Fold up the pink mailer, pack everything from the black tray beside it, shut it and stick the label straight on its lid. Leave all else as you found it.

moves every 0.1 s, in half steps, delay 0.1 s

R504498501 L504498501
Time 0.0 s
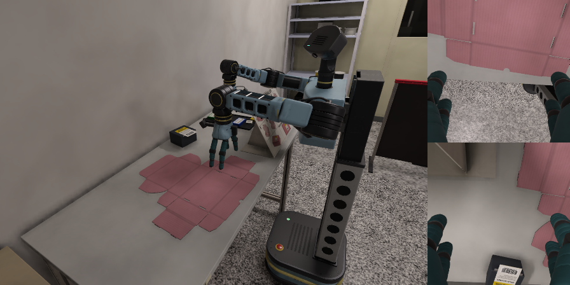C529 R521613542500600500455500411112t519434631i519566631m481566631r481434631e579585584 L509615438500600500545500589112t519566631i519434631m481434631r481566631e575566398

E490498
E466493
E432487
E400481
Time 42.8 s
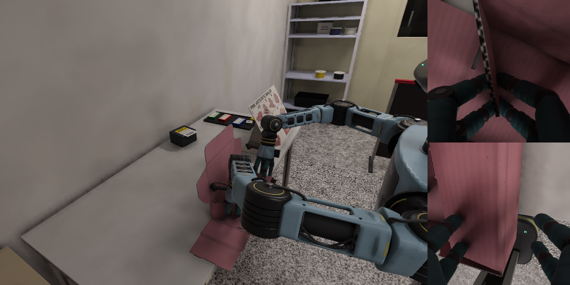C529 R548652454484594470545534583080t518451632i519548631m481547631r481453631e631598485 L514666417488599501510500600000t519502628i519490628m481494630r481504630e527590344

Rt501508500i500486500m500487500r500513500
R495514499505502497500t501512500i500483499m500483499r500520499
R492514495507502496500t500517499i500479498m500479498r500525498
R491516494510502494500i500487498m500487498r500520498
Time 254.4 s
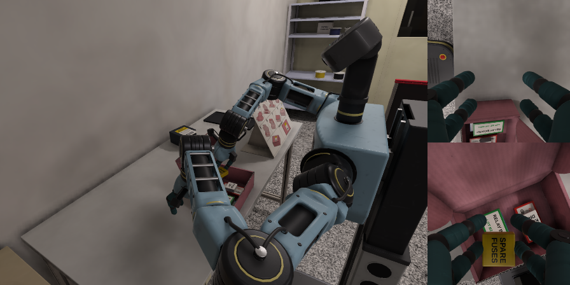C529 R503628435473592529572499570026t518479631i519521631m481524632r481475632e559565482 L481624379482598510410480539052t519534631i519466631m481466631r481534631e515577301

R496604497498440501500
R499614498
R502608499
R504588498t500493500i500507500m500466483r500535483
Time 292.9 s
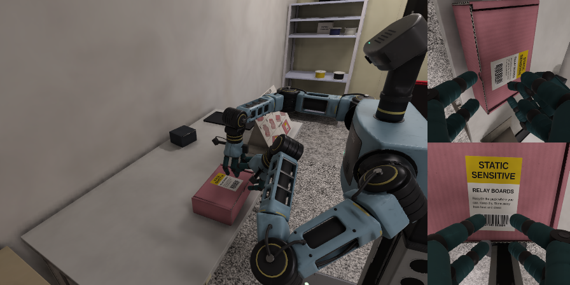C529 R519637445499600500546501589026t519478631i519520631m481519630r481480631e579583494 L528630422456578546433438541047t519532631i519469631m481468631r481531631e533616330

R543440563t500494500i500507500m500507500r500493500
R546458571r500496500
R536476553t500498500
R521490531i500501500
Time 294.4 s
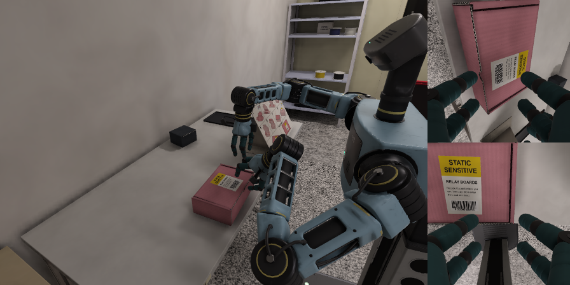C529 R528622458500600500546500589044t519470631i519530631m481530631r481471631e588579505 L528630422456578546433438541047t519532631i519469631m481468631r481531631e533616330

hold
hold
R502498499
done
